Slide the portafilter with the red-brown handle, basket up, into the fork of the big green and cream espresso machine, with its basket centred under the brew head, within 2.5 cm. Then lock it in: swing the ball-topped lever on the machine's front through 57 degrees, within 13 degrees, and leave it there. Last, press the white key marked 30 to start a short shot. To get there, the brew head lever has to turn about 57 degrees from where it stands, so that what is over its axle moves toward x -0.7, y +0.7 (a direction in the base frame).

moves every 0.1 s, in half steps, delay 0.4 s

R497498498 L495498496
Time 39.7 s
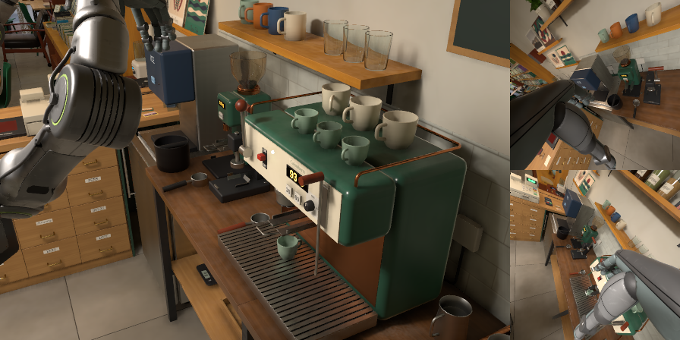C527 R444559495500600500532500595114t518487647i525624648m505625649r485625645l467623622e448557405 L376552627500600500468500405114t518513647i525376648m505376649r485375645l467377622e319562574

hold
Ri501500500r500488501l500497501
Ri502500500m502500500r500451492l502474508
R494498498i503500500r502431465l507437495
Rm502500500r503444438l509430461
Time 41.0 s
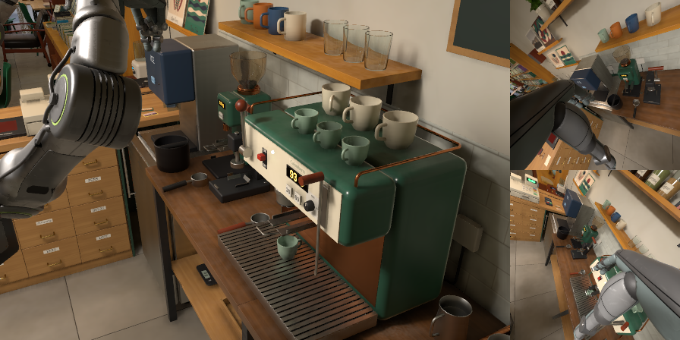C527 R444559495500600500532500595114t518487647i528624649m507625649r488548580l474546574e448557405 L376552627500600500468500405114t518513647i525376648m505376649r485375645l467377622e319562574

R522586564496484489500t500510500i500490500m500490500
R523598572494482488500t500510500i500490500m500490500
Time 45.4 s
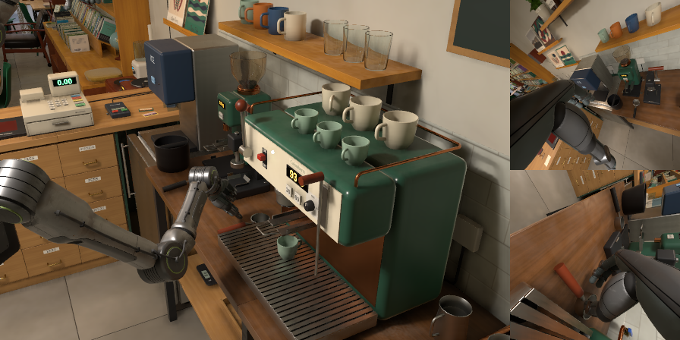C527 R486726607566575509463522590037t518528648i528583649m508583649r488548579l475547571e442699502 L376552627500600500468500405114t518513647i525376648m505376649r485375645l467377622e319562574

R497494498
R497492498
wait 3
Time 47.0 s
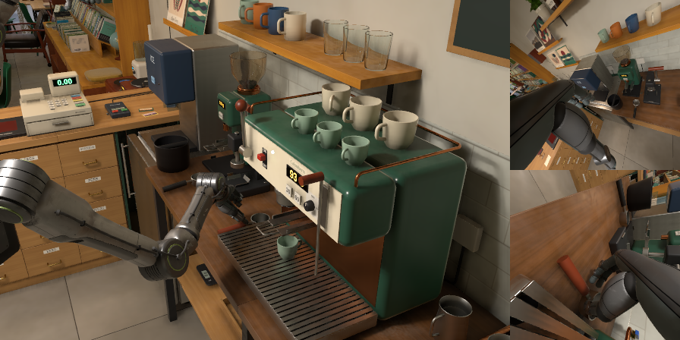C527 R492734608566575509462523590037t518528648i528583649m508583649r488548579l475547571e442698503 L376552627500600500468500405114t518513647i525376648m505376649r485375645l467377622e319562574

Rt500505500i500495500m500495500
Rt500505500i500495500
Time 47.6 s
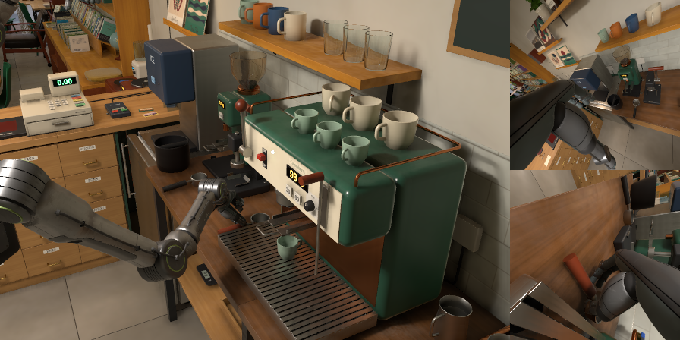C527 R493738609566575509462523590032t518531648i528580649m508581649r488548579l475547571e442698503 L376552627500600500468500405114t518513647i525376648m505376649r485375645l467377622e319562574

Rt499500500m500495500
Rm500495500
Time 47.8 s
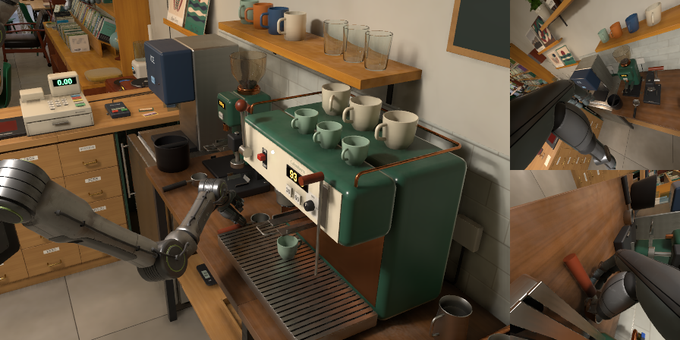C527 R493738609566575509462523590026t518534648i528577649m508578649r488548579l475547571e442698503 L376552627500600500468500405114t518513647i525376648m505376649r485375645l467377622e319562574

Rt500507498i499494499m500498499
Rt502520494i499489497m499494496r500500497l500500498
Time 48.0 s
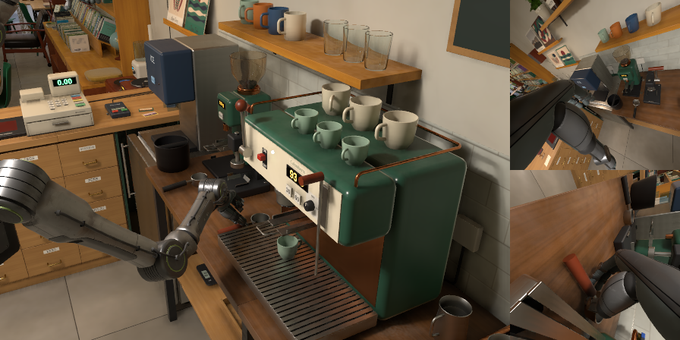C527 R493738609566575509462523590021t518535648i528574650m508574649r488548579l475547571e442698503 L376552627500600500468500405114t518513647i525376648m505376649r485375645l467377622e319562574

Rt503527491i498487496m499491495r500500496l500500497
Rl501500497
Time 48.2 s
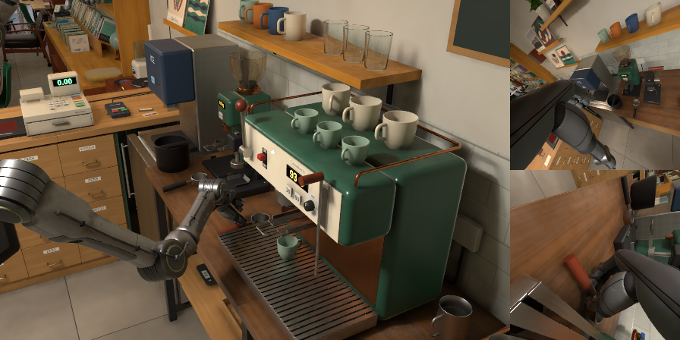C527 R493738609566575509462523590020t518536649i528575650m508572649r488548579l475547571e442698503 L376552627500600500468500405114t518513647i525376648m505376649r485375645l467377622e319562574

Rt503526491i497486495m500492497r500500496l501501497
R498498499t503527491l501501497
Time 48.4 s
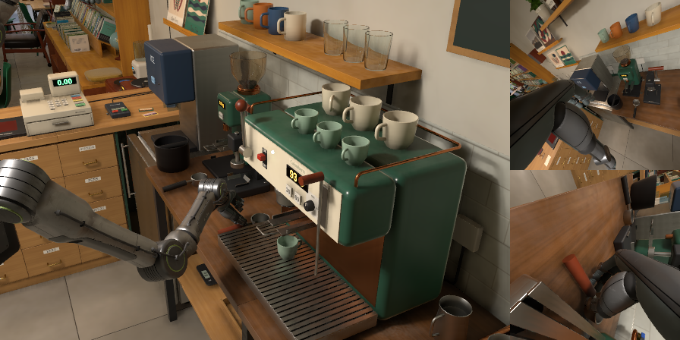C527 R493738609566575509462523590019t518535648i528574650m508570649r488548579l475547571e442698503 L376552627500600500468500405114t518513647i525376648m505376649r485375645l467377622e319562574

Rt503527490m500491496r500500497l500500497
Rt503528490i498485495r500501497l500500497
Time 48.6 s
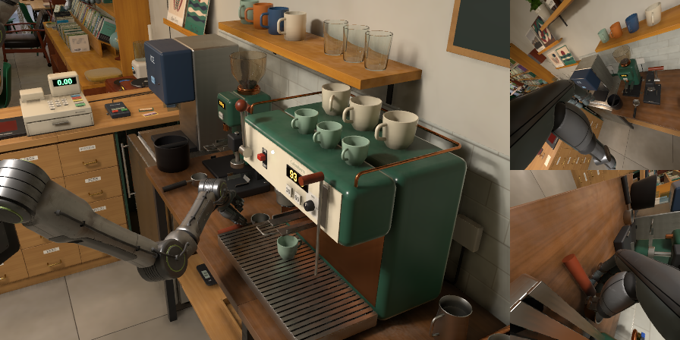C527 R493738609566575509462523590016t518537648i529573650m507569648r488548576l475547569e442698503 L376552627500600500468500405114t518513647i525376648m505376649r485375645l467377622e319562574

Rt503530488i498484494m499490495r500501497
Rt504533487i497482494m499488495r500501497l500501497
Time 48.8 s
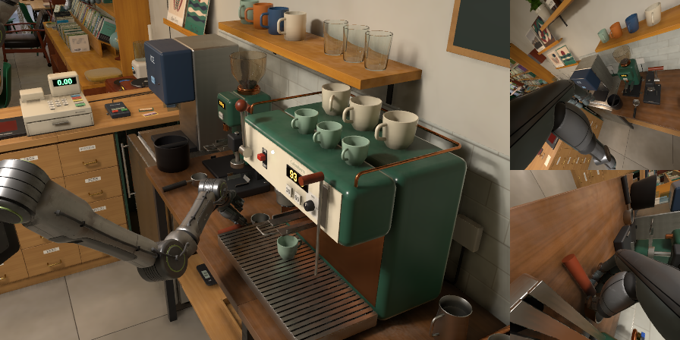C527 R493738608566575509462523590015t518538648i528573650m507569648r488548574l475547567e442698503 L376552627500600500468500405114t518513647i525376648m505376649r485375645l467377622e319562574

R497488498i497482493r500501497
R496472499
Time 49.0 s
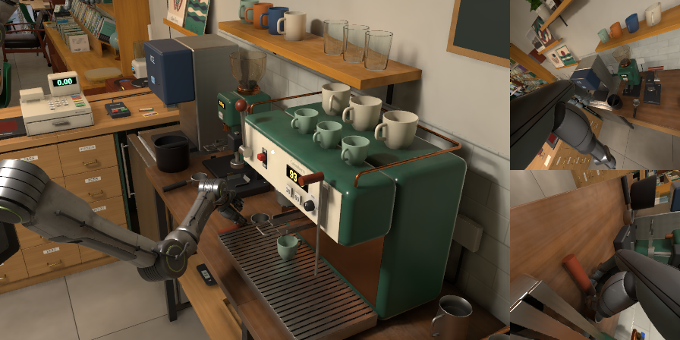C527 R493738609566575509462523590015t518538648i528573650m508569648r489548571l475548564e442698503 L376552627500600500468500405114t518513647i525376648m505376649r485375645l467377622e319562574

R495448496501500498500r499502499l500501499
R492420494504498498500
R488398476504496498500
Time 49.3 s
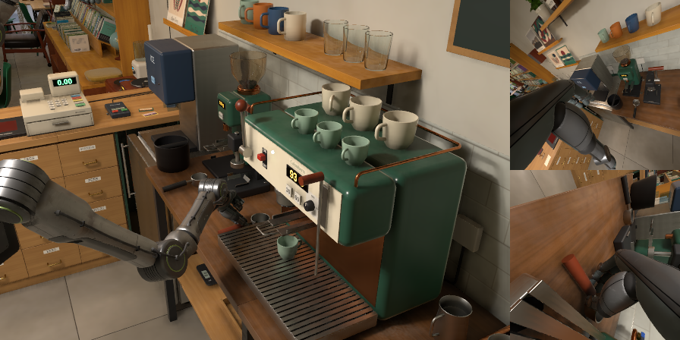C527 R493738608566575509462523590015t518538648i529573650m507569648r489548569l475548562e442698503 L376552627500600500468500405114t518513647i525376648m505376649r485375645l467377622e319562574

R484396448506494499500t502516493i498489496m500493497r500501499
R483398422506494499500
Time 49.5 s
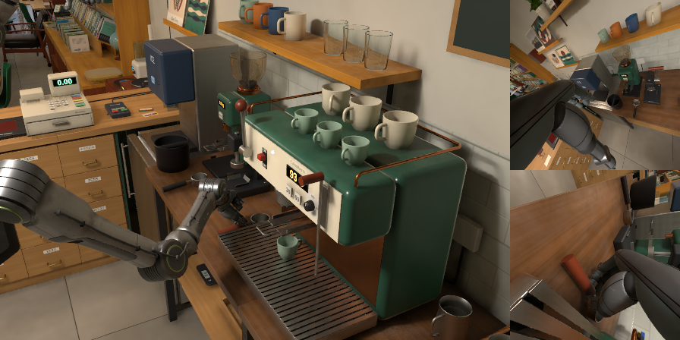C527 R493737608566575509462523590014t518539648i529574650m507569648r489549568l474549561e442698503 L376552627500600500468500405114t518513647i525376648m505376649r485375645l467377622e319562574

R487418420506496499500t498488505i500503502m500504504r500497512l501497510
R492450444t498491505i500500502m500501504r500497512
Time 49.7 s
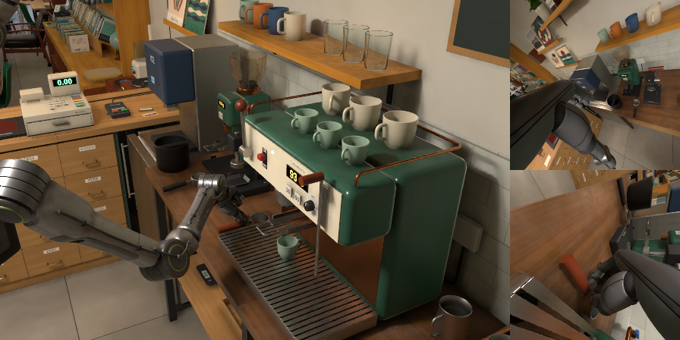C527 R493731609566574510462522590000t520556643i528565647m507562645r488550567l474549561e443697502 L376552627500600500468500405114t518513647i525376648m505376649r485375645l467377622e319562574

Rt498494504i500499501
R496494492t499501501i500496500m500497500
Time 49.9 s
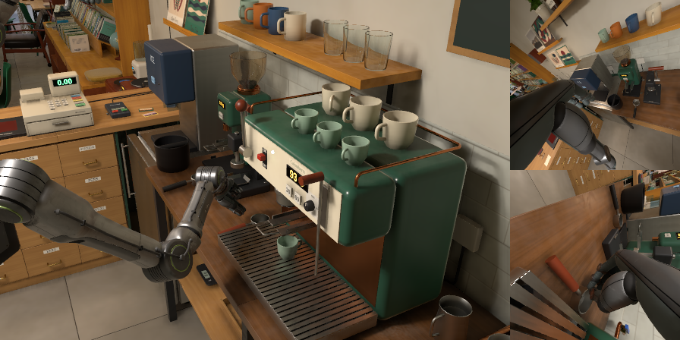C527 R491723606566574512460521589000t520556643i528565647m507561645r488551567l474550561e446697499 L376551627500600500468500405114t518513647i525376648m505376649r485375645l467377622e319562574

R497498498498500499500t500503500i500495500m500498500l500500501
Rt501511496i499495498m499494497r500500499l500500499
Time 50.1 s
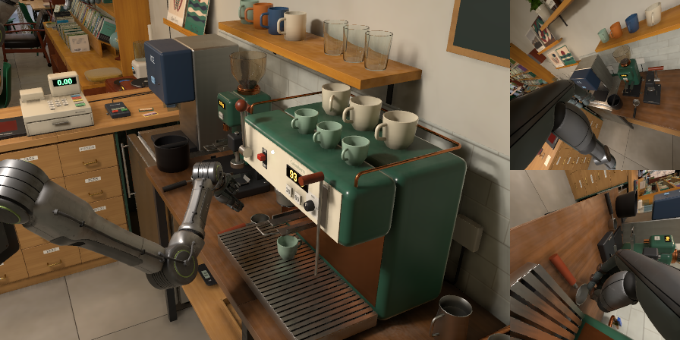C527 R490715599567573515459519589000t520555644i528566648m507562646r488549570l474548563e451696492 L376551627500600500468500405114t518513647i525376648m505376649r485375645l467377622e319562574

Rt503524490i497489495m499488493r500500496l501500497
Rm499488494l501501497
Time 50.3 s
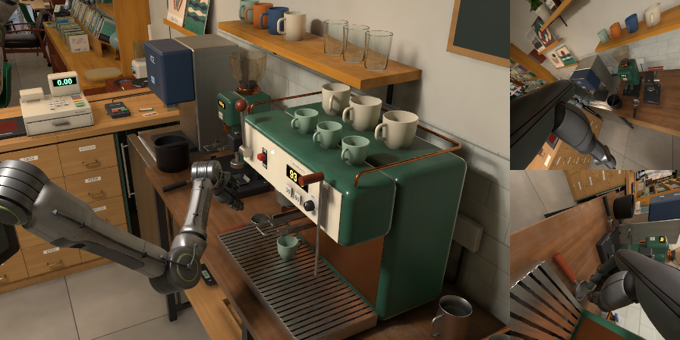C527 R490712596566573516459518589000t518548648i528566649m507563649r488548578l475546570e452696489 L376551626500600500468500405114t518513647i525376648m505376649r485375645l467377622e319562574

R497498500t502517493i498493497m499492496
R493504512t501504497i500502500m499502499r500500501l501500500 L494500498
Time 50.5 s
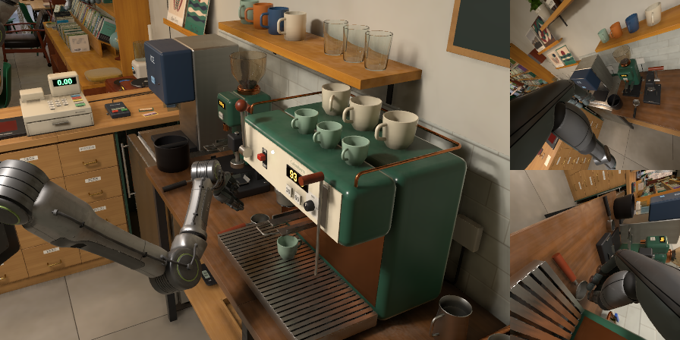C527 R490712596566573515459519589000t518549648i528563649m507562649r488548579l475546571e452696489 L376552627500600500468500405114t518513647i525376648m505376649r485375645l467377622e319562574

R487512528499498502500t500485501i501509500m500512500r500500502l500500502
R485524544t500477502i502523502m501525503r500500503
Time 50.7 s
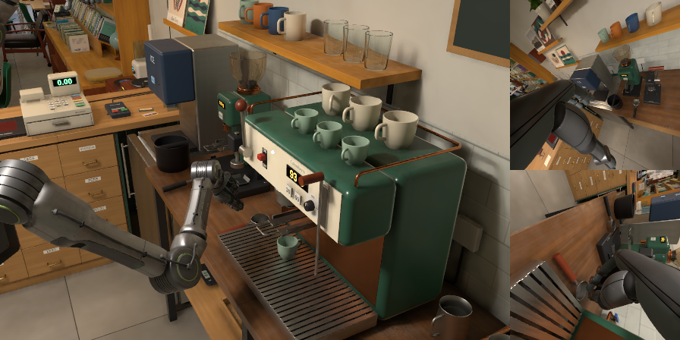C527 R490713596567573515459519589000t518552647i528561648m507560648r488548577l475546569e452696489 L376552627500600500468500405114t518513647i525376648m505376649r485375645l467377622e319562574

R483534550498496503500t500477502i501517501m500520502l500500502
R489548542496498502500i500511500m500511500
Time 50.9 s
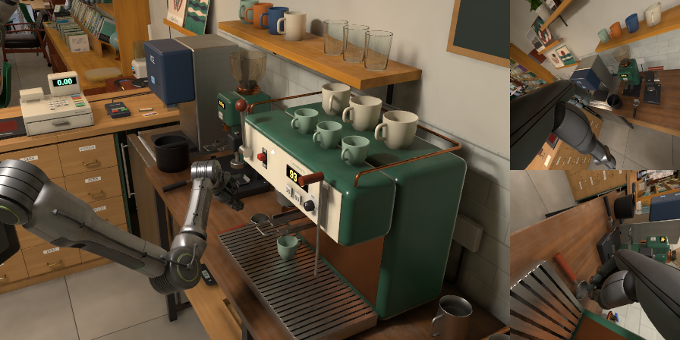C527 R490713595567573515459519589000t518553647i527562648m507560648r488548575l475547568e452696489 L376551627500600500468500405114t518513647i525376648m505376649r485375645l467377622e319562574

R494554528494498501500t500495500m500502499r500500501l500499501
R499550514t500499500i499501500
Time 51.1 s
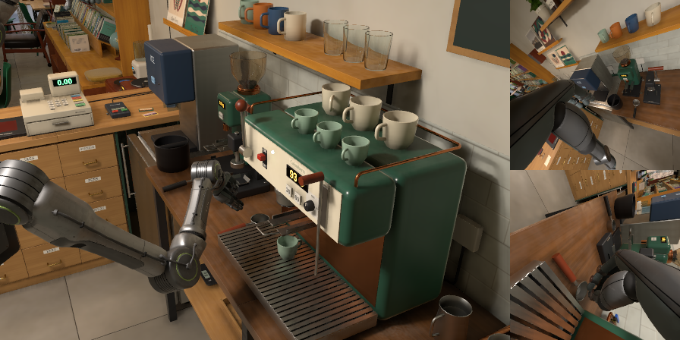C527 R490714597567573515459519589000t518550646i528565648m507564648r488548576l475547568e451696491 L376552627500600500468500405114t518513647i525376648m505376649r485375645l467377622e319562574

R498538506496498499500
R498522499m500499500
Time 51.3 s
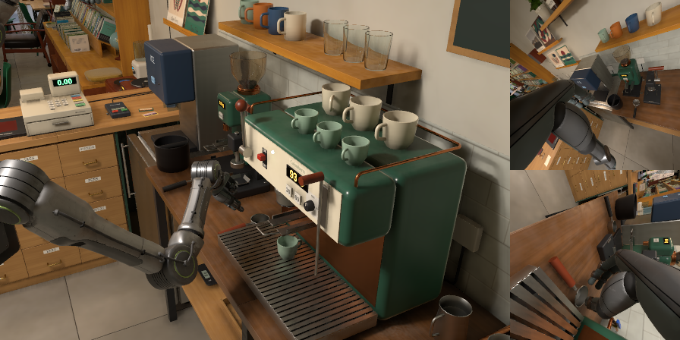C527 R488716602566574515458520588031t518532648i529581650m507582650r488548578l475547570e449697495 L376552627500600500468500405114t518513647i525376648m505376649r485375645l467377622e319562574

hold
hold
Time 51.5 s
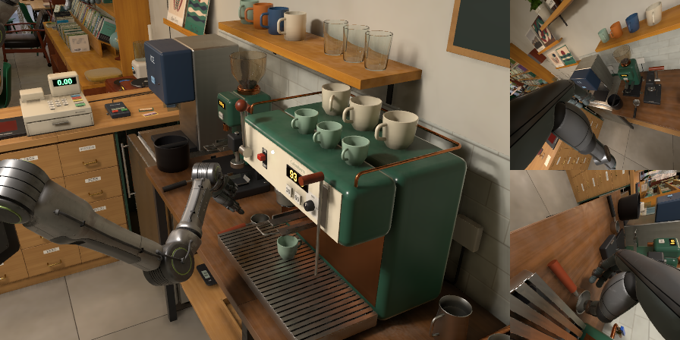C527 R488721605565575514457521588038t518528648i529583649m507584649r488548578l475547570e446697498 L376552627500600500468500405114t518513647i525376648m505376649r485375645l467377622e319562574

hold
R506510502
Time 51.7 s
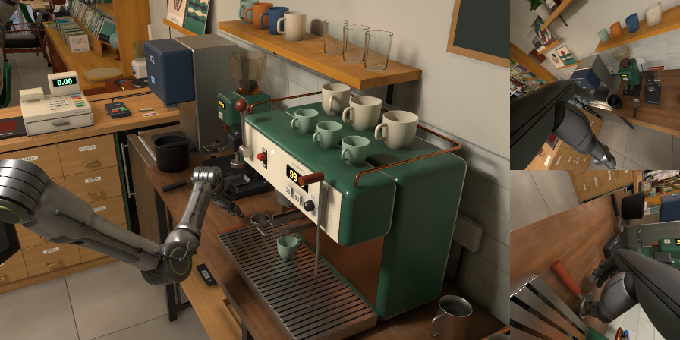C527 R488725605565575513457522587038t518528648i528584649m507584649r488548579l474546571e445698499 L376552627500600500468500405114t518513647i525376648m505376649r485375645l467377622e319562574

R515524504
R519540504
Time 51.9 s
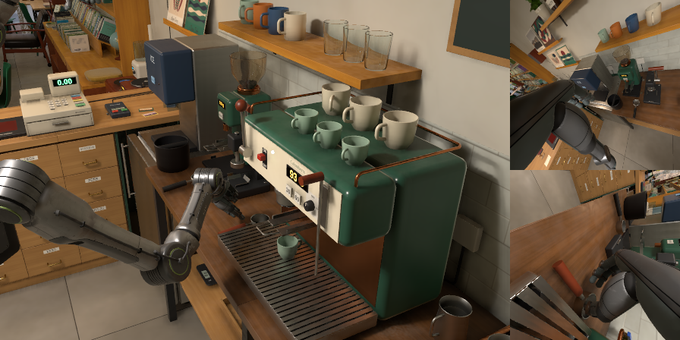C527 R488727605565575513456523587037t518528648i528583649m507583649r488548579l474546571e444698499 L376552627500600500468500405114t518513647i525376648m505376649r485375645l467377622e319562574

R519548504
R513548502
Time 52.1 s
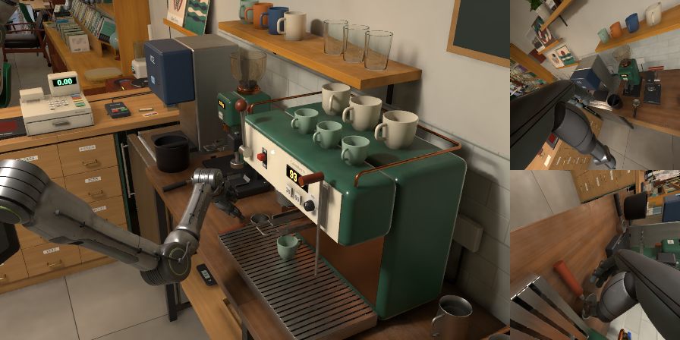C527 R488727605565575513456523587037t518528648i528583649m507583649r488548579l474546571e444698499 L376552627500600500468500405114t518513647i525376648m505376649r485375645l467377622e319562574

R509540502
R503524500
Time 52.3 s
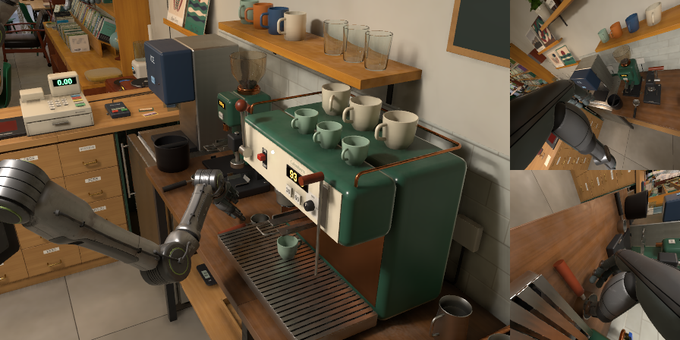C527 R489728606565575513457523587037t518528648i528583649m507583649r488548579l474546571e444698499 L376552627500600500468500405114t518513647i525376648m505376649r485375645l467377622e319562574

R501510498
hold
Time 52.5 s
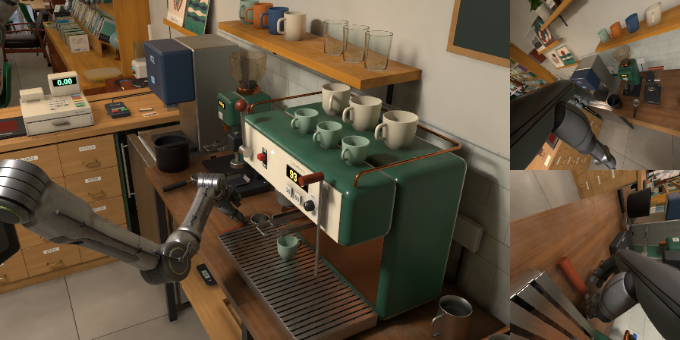C527 R491733606565575513457523587037t518528648i528583649m507583649r488548579l474546571e444698500 L376552627500600500468500405114t518513647i525376648m505376649r485375645l467377622e319562574

Rt500501500i500498500m500498500
Rt500505500i500495500m500494500
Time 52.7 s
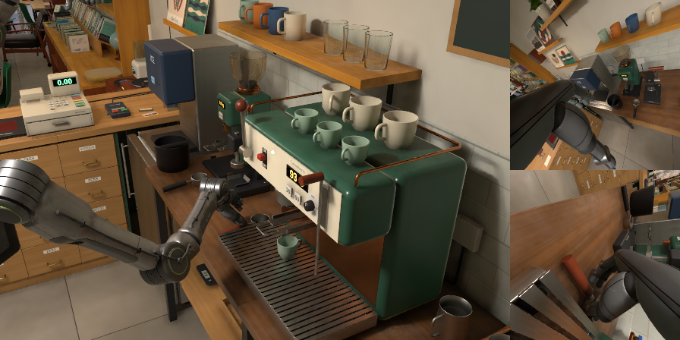C527 R492737607565575513457523587037t518528648i528583649m507583649r488548579l474546571e443698500 L376552627500600500468500405114t518513647i525376648m505376649r485375645l467377622e319562574

Ri500494500
Rt500504500i500494500m500494500
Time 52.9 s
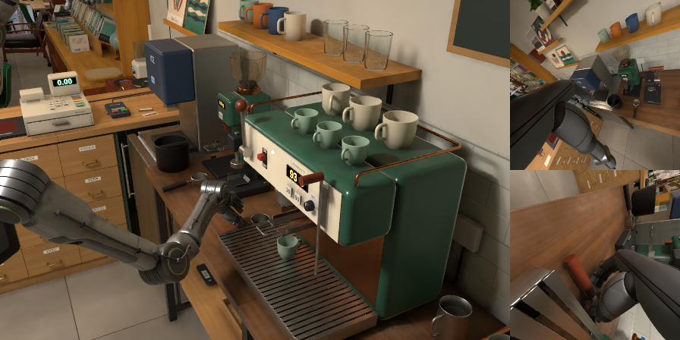C527 R493738607565575513456523587037t518528648i528583649m507583649r488548579l474546571e443699500 L376552627500600500468500405114t518513647i525376648m505376649r485375645l467377622e319562574

Rt500504500i500494500m500494500
Rt500504500i500494500m500494500
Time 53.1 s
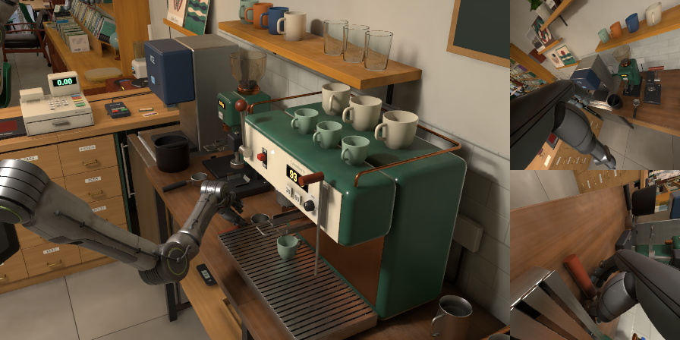C527 R493738607565575513456523587036t518529648i528583649m507582649r488548579l474546571e443699500 L376552627500600500468500405114t518513647i525376648m505376649r485375645l467377622e319562574

Rt500504500i500497500m500494500
Rt499500500m500499499
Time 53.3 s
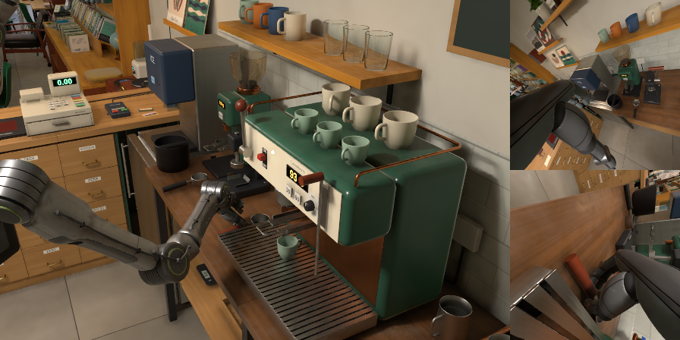C527 R493739607565575513456523587028t518532648i528579649m507578649r488548579l474546571e443699500 L376552627500600500468500405114t518513647i525376648m505376649r485375645l467377622e319562574

Rt501512497i499493498m500495497r500500498l500501499
Rt502524492i498487496m500490495r500500496l501500497
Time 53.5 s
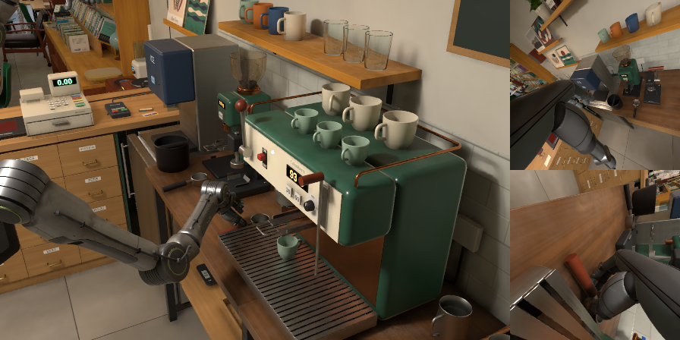C527 R493739607565575513456523587023t518534648i528575650m507574650r488548579l474546571e443699500 L376552627500600500468500405114t518513647i525376648m505376649r485375645l467377622e319562574

Rl501501497
Rt502524492i498487495m499489495r500500496l501501497
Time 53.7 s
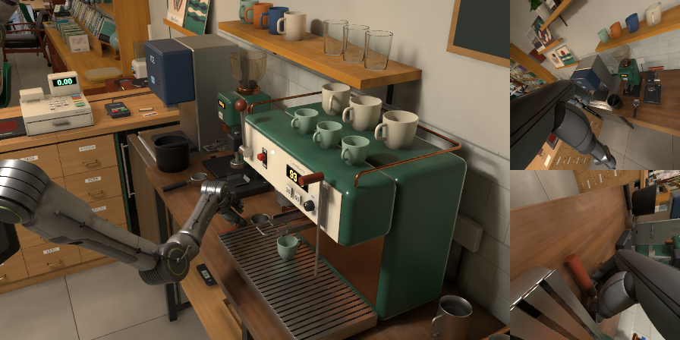C527 R493738607565575513456523587020t518535648i528574650m507571650r488548579l474546571e443699500 L376552627500600500468500405114t518513647i525376648m505376649r485375645l467377622e319562574

Rt502523492r500500497l501501497
Rm499489496r500500497l500501497
Rm500490496r500501497l500500497
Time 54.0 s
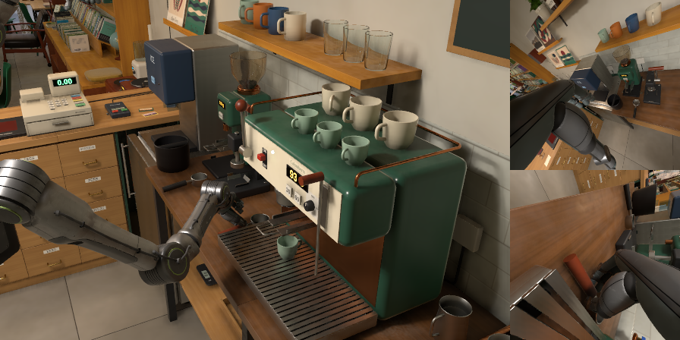C527 R493738607565575513456523587017t518537648i528573650m507571649r488548577l475547569e443699500 L376552627500600500468500405114t518513647i525376648m505376649r485375645l467377622e319562574

hold
Rr500501497l500501497
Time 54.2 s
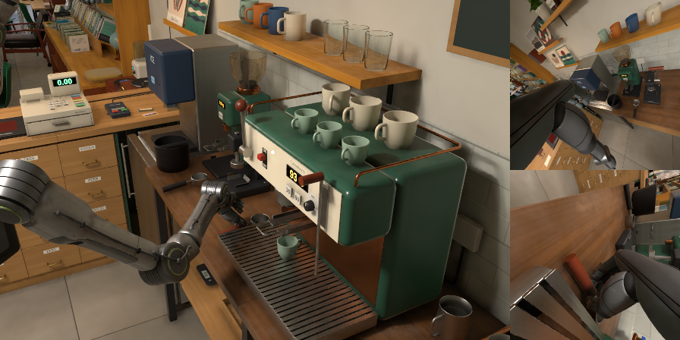C527 R493738607565575513457523587017t518537648i528572650m507570649r488548574l475547567e443699500 L376552627500600500468500405114t518513647i525376648m505376649r485375645l467377622e319562574

R497488498
R497472498r500501497
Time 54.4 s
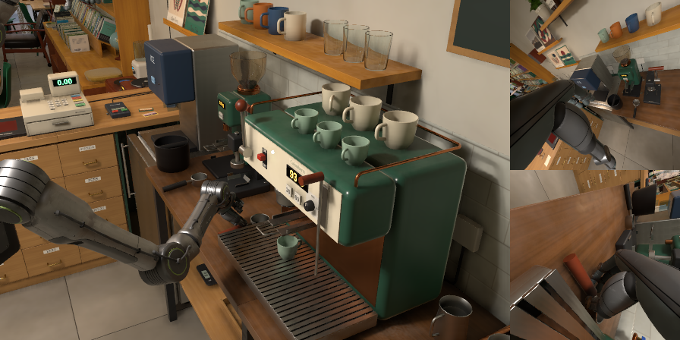C527 R493738607565575513457523587016t519537648i528572649m507570649r488548572l475548565e443699500 L376552627500600500468500405114t518513647i525376648m505376649r485375645l467377622e319562574

R495446496
R491420496503498500500t501526491i497485495m500489495r499502499l500501499
R486400479506498499500t502529489i497483494m499487494r499502499
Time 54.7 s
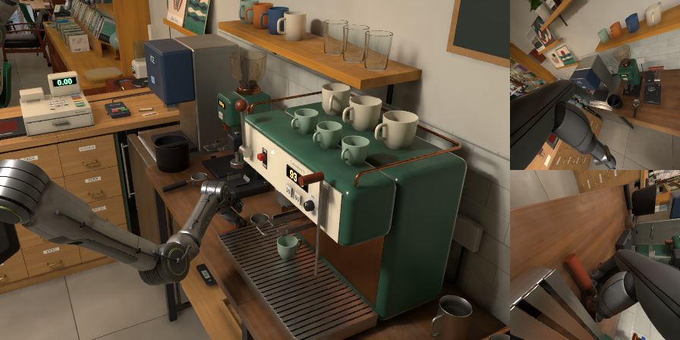C527 R493738607565575513456523587016t519537648i528572649m507570649r488549570l475548563e443699500 L376552627500600500468500405114t518513647i525376648m505376649r485375645l467377622e319562574

R480390453507496498500t502532487i497481493m499486493 L492498494
R481392426507496498500
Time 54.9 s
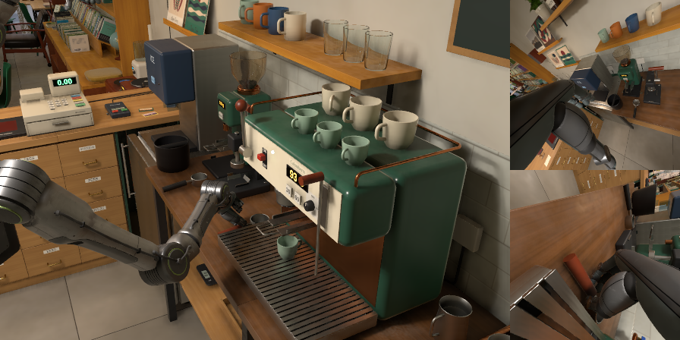C527 R493738607565575513456523587016t519537648i528573649m507570649r489549568l474549561e443699500 L376552627500600500468500405114t518513647i525376648m505376649r485375645l467377622e319562574

R481398406507496498500m500487494
R484408395506498499500
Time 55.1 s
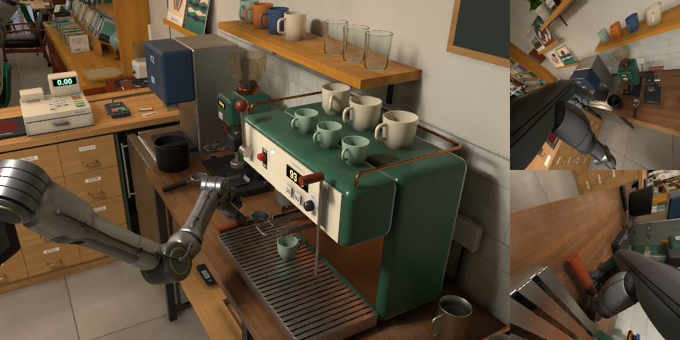C527 R493732606565575513456523587016t519537648i528573649m507570649r488550567l474549561e445698499 L376552627500600500468500405114t518513647i525376648m505376649r485375645l467377622e319562574

R484414388506498499500
R485420384506498499500
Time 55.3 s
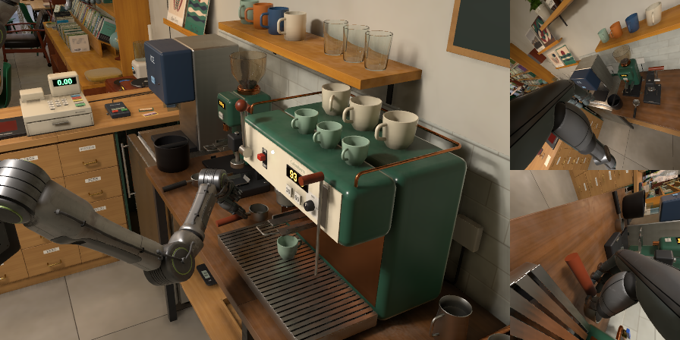C527 R491724604565574516456521587015t519538648i529573649m507569648r488551567l474550561e448697496 L376552627500600500468500405114t518513647i525376648m505376649r485375645l467377622e319562574

R484424381
R484426378502500497500
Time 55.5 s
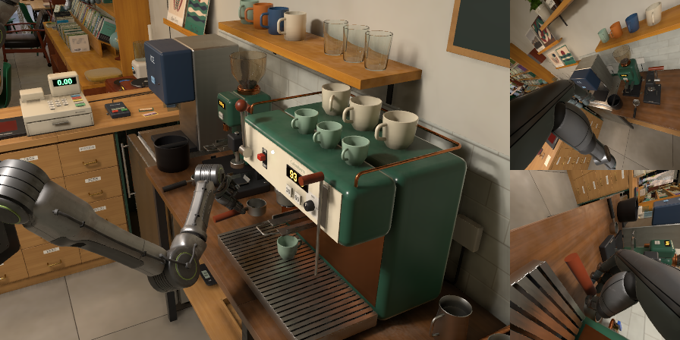C527 R490715597566573518454519587015t519538647i530573649m507569648r488551567l474550561e452696489 L376552627500600500468500405114t518513647i525376648m505376649r485375645l467377622e319562574

R485428376
R487434378
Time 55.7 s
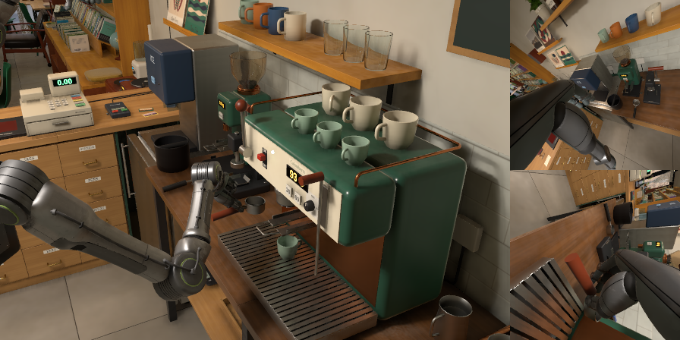C527 R489708588566573520454518587015t519538647i530573649m507569648r488551567l474550561e457694480 L376552627500600500468500405114t518513647i525376648m505376649r485375645l467377622e319562574

R489440382498502499500
R490448387496502499500
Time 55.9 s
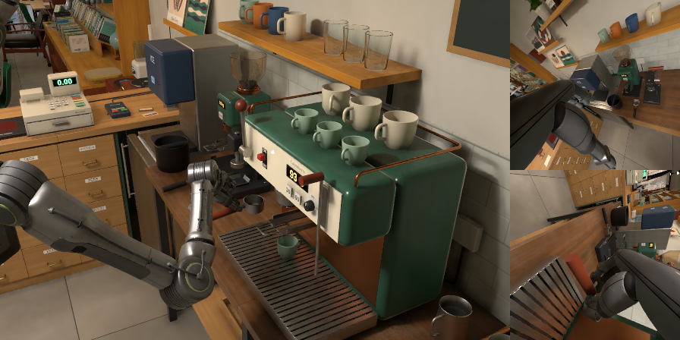C527 R488702578566572522453516587015t519538647i530573649m507569648r488551567l474550561e463690469 L376552627500600500468500405114t518513647i525376648m505376649r485375645l467377622e319562574

R495462394493502500500
R502472401492504501500
